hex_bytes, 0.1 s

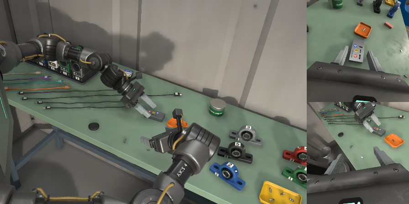R 62 749 757, -46 54 71, 84 1 54, 90. L 45 837 991, 77 56 -29, -35 -1 -94, 56. Camera 1728, 4 62 78, 100 -7 0

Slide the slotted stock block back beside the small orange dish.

8008008008008008002EE862808741800800800519
